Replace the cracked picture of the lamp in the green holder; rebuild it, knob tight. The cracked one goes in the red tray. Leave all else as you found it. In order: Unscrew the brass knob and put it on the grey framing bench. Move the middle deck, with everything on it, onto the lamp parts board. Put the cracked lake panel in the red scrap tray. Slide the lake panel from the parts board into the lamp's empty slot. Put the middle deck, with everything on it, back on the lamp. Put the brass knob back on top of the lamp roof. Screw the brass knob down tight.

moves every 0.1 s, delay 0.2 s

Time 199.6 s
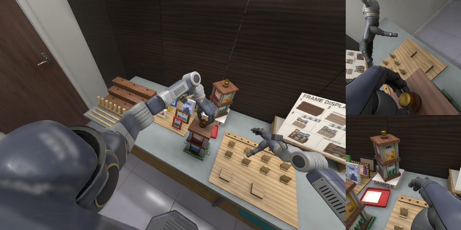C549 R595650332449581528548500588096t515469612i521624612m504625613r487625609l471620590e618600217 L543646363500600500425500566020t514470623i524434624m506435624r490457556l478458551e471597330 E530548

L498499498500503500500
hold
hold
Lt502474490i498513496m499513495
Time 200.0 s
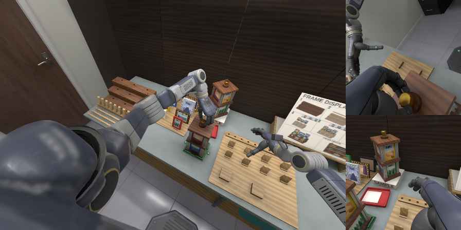C549 R595650332449581528548500588096t515469612i521624612m504625613r487625609l471620590e618600216 L543646363500600500443500582020t514470623i524434624m506435624r490457556l478458551e479591331 E530548

Lt501490497i499505499m500505498
Lt500501500i500499500m500499500
L498499499t500502500i500498500m501498500
Lt500503500i500497500m500497500
Lt500503500i500496500m500496500
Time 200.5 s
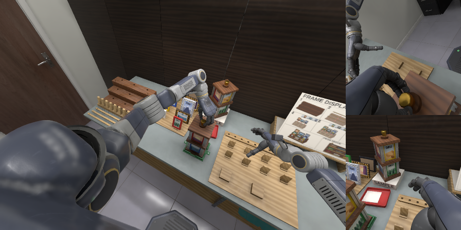C549 R595650332449581528548500588096t515469612i521624612m504625613r487625609l471620590e618600216 L543646362500600500443500582023t513471624i524434625m506434624r490457556l478458551e479591331 E530548

Lt501506500i500494500m500495500r500502503l500501501
Li500496501m500495501r500502506l501502505
L499499498500498500500t501504501i500499501m500499501r500501505l500502504
L499500498500484500500r500500503l501502506e481510500
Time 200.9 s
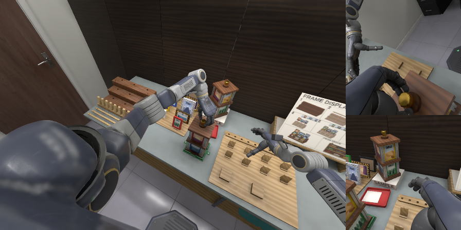C549 R595650332449581528548500588096t515469612i521624612m504625613r487625609l471620590e618600216 L543646363500600500443500582031t514475624i524429625m506429625r490458556l478458551e479591330 E530548

L499500499500467500500r500500502
L497500499500458500500r500500502l501501504
L497499499500451499500r500500502
L499499498500448499500r500500502e463530480
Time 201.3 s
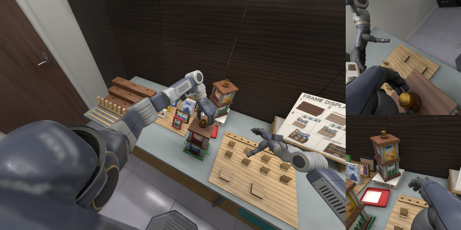C549 R595650332449581528548500588096t515469612i521624612m504625613r487625609l471620590e618600216 L543646363499600500424499566036t514479625i524428626m506428625r490459562l478461557e470597330 E530548

L500498498500449499500r500500502
L501498498500450499500
L501499498500450500500r500500502
L500499498500450500500
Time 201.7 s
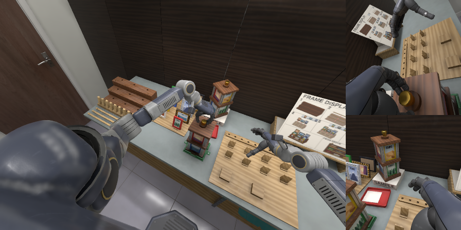C549 R596650332449581528548500588096t515469612i521624612m504625613r487625609l471620590e619600216 L543646363500600500400500496036t514479625i524428626m506428625r490459564l479461559e455610321 E530548

L500499499500450500500r500501501
L500500499500449500500
L500501499500447501500e532502500
L499501499500445501500t501497500i500504500m500503500
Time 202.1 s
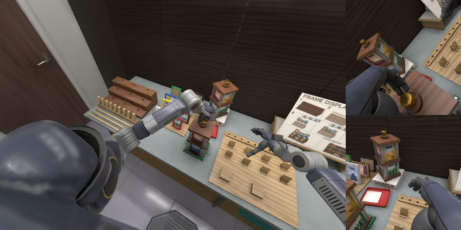C549 R596650332449581528548500588096t515469612i521624612m504625613r487625609l471620590e618600217 L543646363500600500431500428036t514479625i524428626m506428625r490459566l479461559e455618314 E530548

L499500499500445501500t501494500i500506500m500510500
L499499499500447501500i500507500m500505500e548484507
L499499498500464501500t500498500i500507500m500506500
L499499498500485501500t501497499i499502499m500501499
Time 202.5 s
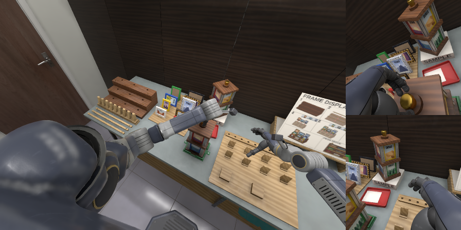C549 R596650332449581528548500588096t515469612i521624612m504625613r487625609l471620590e618600217 L543646363501600500505500400031t515476625i524431626m506431626r490460566l479461559e471618314 E530548

Lt502486496i499506498m500507497r500499498l500499499
L498500499499501501500t503472490i498512495m499512494r500500497l501499498
L498500500499519501500t504463484i497518493m499517492l501500497
L498500500500541500500r500500497l501499497
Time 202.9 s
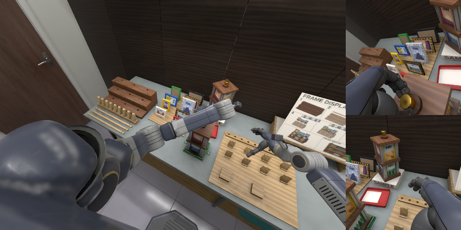C549 R595650332449581528548500588096t515469612i521624612m504625613r487625609l471620590e618600217 L543646362501600501537500407024t515474624i524435625m506436625r490460566l479461559e479615315 E530548

L498499500500552500500t504465485r500500497e456511497
L498499500500554500500i498518494r500500497l500500498
L498500500500554500500r500500497l500500498e463500500
L498500499500553499500t501466485l500500498
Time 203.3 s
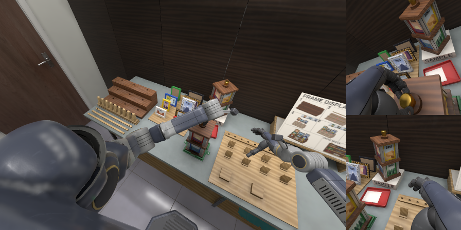C549 R595650332449581528548500588096t515469612i521624612m504625613r487625609l471620590e618600217 L543646363500600500487500401020t516472624i523436625m505437624r490460562l479460556e467618314 E530548

L499499499500537499500t499467486m500514494r500499497l500499498
L499499499500515499500
L499499499500504500500t497468487r500499498l500499498
hold
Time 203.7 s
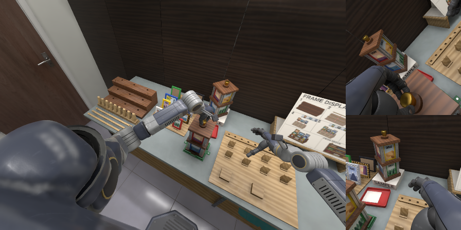C549 R596650332449581528548500588096t515469612i521624612m504625613r487625609l471620590e618600216 L543646363500600500426500433020t519471624i524435625m505438624r490460559l479460553e455617314 E530548

L499499499500501500500t496470488i498518494m500513494r500499498
L499500499500515500500t496471488i498517494l500499499
L498500499500536500500t496471489m500512495r500499499
L498500499500547500500t496472489i497516494r500498499
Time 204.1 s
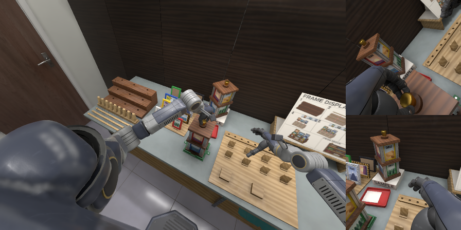C549 R595650332449581528548500588096t515469612i521624612m504625613r487625609l471620590e618600216 L543646363500600500424500435020t518471624i524435625m505438624r490459557l478459551e454617315 E530548

L498500499500550500500
L498500499500543500500
L498499499499523500500t495471489i498518494m501513494
L498499498499507500500t494470488
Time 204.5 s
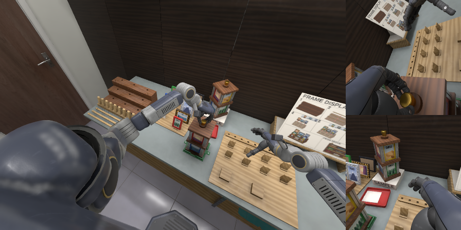C549 R596650332449581528548500588096t515469612i521624612m504625613r487625609l471620590e618600216 L543646363500600501400500492020t518471624i523434625m505438625r490457556l478458551e454610321 E530548

L497499498500502500500
hold
hold
L497500498500524501500t493471488
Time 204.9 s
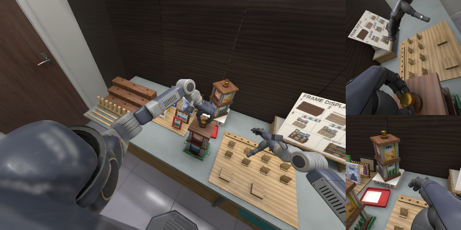C549 R595650332449581528548500588096t515469612i521624612m504625613r487625609l471620590e618600216 L543646362500600500401500512020t518471624i523434625m506437625r490457555l478458551e456608323 E530548

L497500498500546501500
L498500499500550500500t492472489
L498500499500546500500
L497500498500536501500t491472489
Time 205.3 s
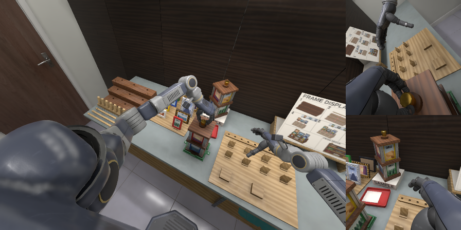C549 R595650332449581528548500588096t515469612i521624612m504625613r487625609l471620590e618600216 L543646363500600501410500544020t518471624i523434625m506437625r490457555l478458551e463602328 E530548

L496499498500519501500
Lt490473489i499518494m500512495
hold
hold
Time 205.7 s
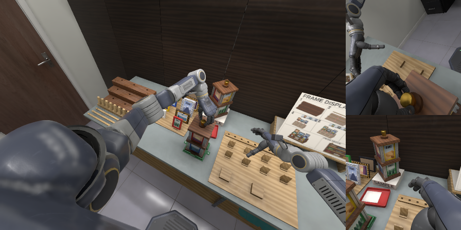C549 R595650332449581528548500588096t515469612i521624612m504625613r487625609l471620590e617600216 L543646363500600500442500581020t517471624i523434625m506438625r490457555l478458551e478591331 E530548

Lt495485495i498509497m500507497
Lt500499500i498501500m500501500
Lt501502500i499498500m500499500
L496500498t501503500i499498500m500498500
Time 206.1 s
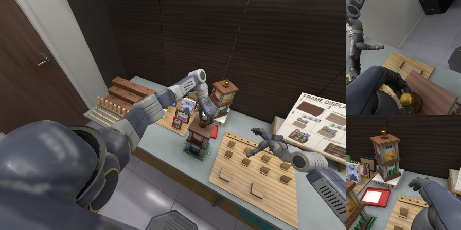C549 R595650332449581528548500588096t515469612i521624612m504625613r487625609l471620590e618600216 L543646363500600500442500581020t516471624i525434625m506437625r490457555l478458551e479591331 E530548

Lt500504500i500497500m500497500
Lt499506500i499494500m500493500r500501502l500501501
Lm501492500r500502504l500502504
Lt499503500i500498500m501493499r500504505l501503504
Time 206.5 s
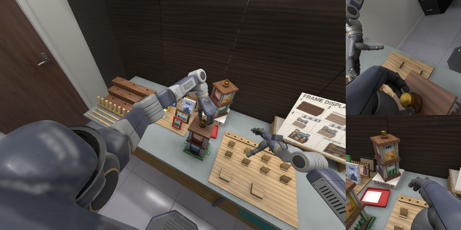C549 R595650332449581528548500588096t515469612i521624612m504625613r487625609l471620590e618600216 L543646363500600500443500582027t517474624i524431626m506434625r490457555l478458551e479591331 E530548

Lt499501500m501498500r500502506l501501505
Lt499500500
L499499499500492500500m500502500r500501503l500500503
L499500499500475500500r500500502e470516499
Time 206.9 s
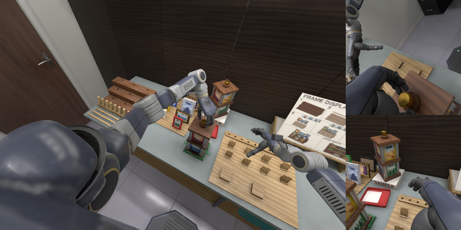C549 R596650332449581528548500588096t515469612i521624612m504625613r487625609l471620590e618600216 L543646363500600500443500582037t516479624i524427626m507426625r490460561l478461555e479591331 E530548

L498500498500463500500r500500502l500500502
L497499498500455500500
L498499499500449499500t499498500i500504500m500502500r500500502l501500502
L499499498500448499500t499490500i500506499m500510500
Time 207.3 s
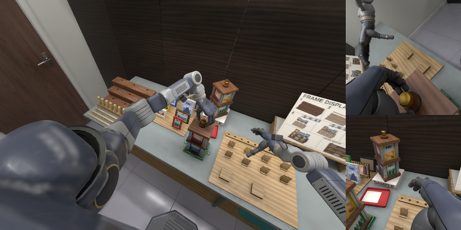C549 R595650332449581528548500588096t515469612i521624612m504625613r487625609l471620590e618600216 L542646362499600500419499559036t516479624i524427626m507428625r490460564l478461558e467598329 E530548

L501498497500449499500t500490500m500510500e482530476
L501498499500463499500t500497499i499503499m500500499
L499499500500484499500t502490496i499507498m499504497r500499498l500500498
Lt504475490i498513496m499509494r500500497
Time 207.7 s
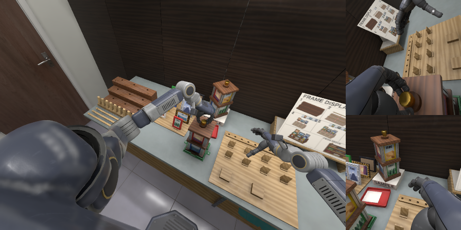C549 R596650332449581528548500588096t515469612i521624612m504625613r487625609l471620590e618600216 L543646362500600500401500486025t515472624i524431625m507433626r490460566l479461560e454612320 E530548

L499500499t503477492i499512497m499509496l501500497
L499500498500512501500t502482494m500507498r500500497l501500497
L500500498500531501500t502479493i498514497m500508498r500500497
L500500499500543501500r500500497l500500498
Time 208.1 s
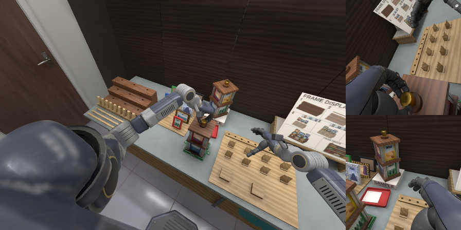C549 R596649332449581528548500588096t515469612i521624612m504625613r487625609l471620590e618600216 L543645363501600500404501472021t515470623i524433625m506435623r490460564l479461558e453614318 E530548

L499500498500546500500t499476491i498517495m500508497r500500497l500500498
L499500496499534500500t496473489i498520494m500508497l500500498
L499500495499516500500t493470487i498523492m500507497r500500497l500499498
L498500496500505500500r499499498l500499498
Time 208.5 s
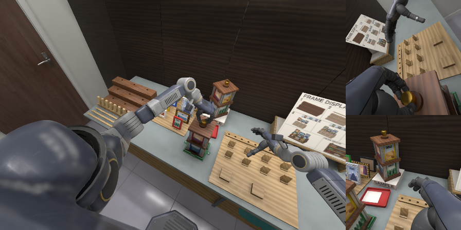C549 R596650332449581528548500588096t515469612i521624612m504625613r487625609l471620590e618600216 L543645363500600501404500527019t523469623i523431626m505439623r491460560l479461555e459605325 E530548

Lt491471486l500499498
Lt490471487r499499499
L499500496
Lt491473488i498522493r500499499l500499499
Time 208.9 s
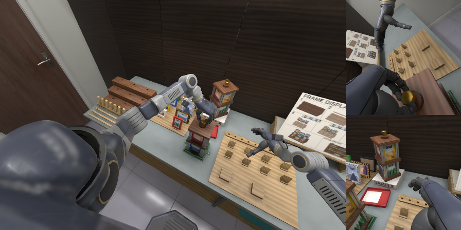C549 R595649332449581528548500588096t515469612i521624612m504625613r487625609l471620590e618600216 L543645363500600500408500539017t523468623i523431626m505440623r490460558l479459552e462603326 E530548

Lt495487496i499511498m501503499
Lt500500499i500499500m500499500r500500501l500500501
Lt500501500i500498500m500498500r500501501l500501501
Lt499503500i500497500m500497500
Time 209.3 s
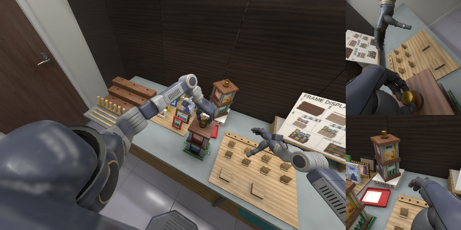C549 R595650332449581528548500588096t515469612i521624612m504625613r487625609l471620590e618600216 L543645363500600500408500539018t523468623i523431626m505440623r490459557l478459551e462603326 E530548

Lt499503500i500497500m500495500
Lt497509501i500494500m500489502r500500502l501500502
Lt494510501i500496500m501488502l501501504
Lt494508501i501499499m502488502r500499505
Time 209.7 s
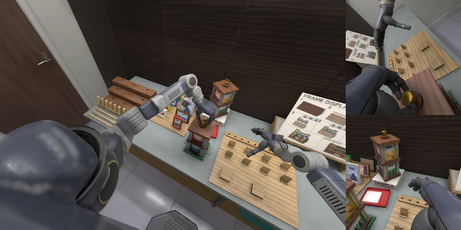C549 R595650332449581528548500588096t515469612i521624612m504625613r487625609l471620590e618600216 L543645363500600500408500540024t524471623i523427626m505437623r490460558l478459552e462603326 E530548

Lt495504501m502495501r500500504l500500502
Lt497501500l500500502
L500494500t498509500i500492500m500493500r500500502
L500484499t499513500i500487500m500488500r500500502l500500502
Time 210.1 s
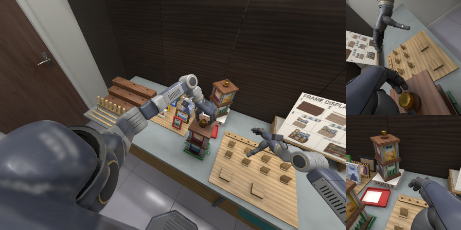C549 R596649332449581528548500588096t515469612i521624612m504625613r487625609l471620590e618600216 L543645362500600500408500540042t517481624i524425625m506423625r490459562l479460556e462603327 E530548

L499478498t499512500r500500502l500500502
L498476499r500500502
L499482499500491500500
L499493499500478500500t500501500l501501501e486507495
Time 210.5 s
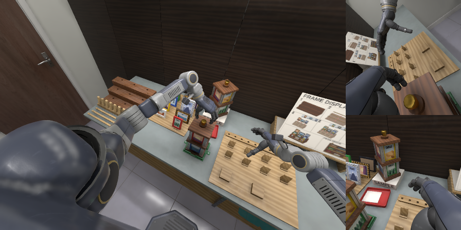C549 R595650332449581528548500588096t515469612i521624612m504625613r487625609l471620590e618600216 L543640362500600500408500540063t515492624i524414625m507414625r490460565l478460558e462602327 E530548

L498499499500470500500e481512491
L498499499500468500500
L487496493500476500500t500508500i500492500m500492500
L468492485500489499500t500516499i500484500m500484500
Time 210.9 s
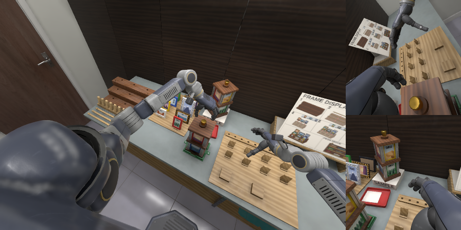C549 R596650332449581528548500588096t515469612i521624612m504625613r487625609l471620590e618600216 L543636362500600500401500513067t515494624i524412625m507412625r490460566l479461560e456604326 E530548

L455490479t500517499i500484499m500483500
L452488478
L451488478e470508480
L452489478e471507479
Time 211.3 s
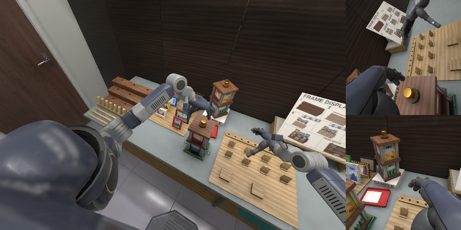C549 R595650332449581528548500588096t515469612i521624612m504625613r487625609l471620590e618600216 L531633357501600501400501490096t515508624i524397625m507398625r490460566l479461560e445611318 E530548

L465492484i500499500
L485497492
hold
hold
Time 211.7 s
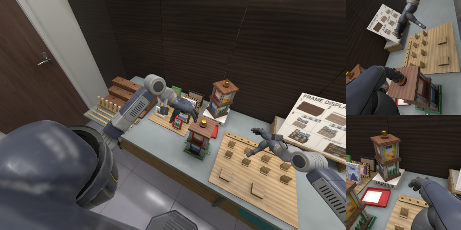C549 R596650332449581528548500588096t515469612i521624612m504625613r487625609l471620590e619600217 L513628349501600501400501490096t515512623i524394624m507394625r490460566l479461560e434616308 E530548

hold
hold
hold
L498499499
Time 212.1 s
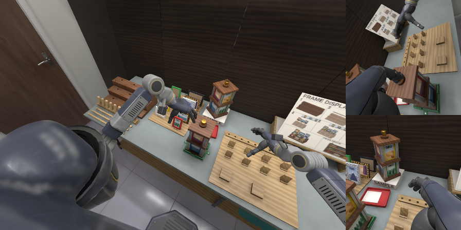C549 R596650332449581528548500588096t515469612i521624612m504625613r487625609l471620590e618600217 L512628349501600500400501491096t515512623i524394624m507394625r490460566l479461560e433616308 E530548

L498499499
hold
hold
hold
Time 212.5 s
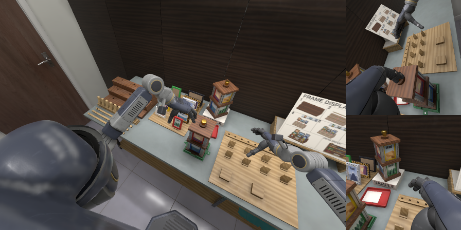C549 R596650332449581528548500588096t515469612i521624612m504625613r487625609l471620590e619600217 L512628349500600500400500491096t515512623i524394624m507394625r490460566l479461560e433616308 E530548

hold
hold
hold
hold
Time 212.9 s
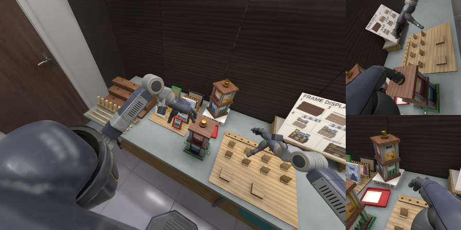C549 R596650332449581528548500588096t515469612i521624612m504625613r487625609l471620590e618600217 L511628349500600500400500491096t515512623i524394624m507394625r490460566l479461560e433616308 E530548

hold
hold
hold
hold
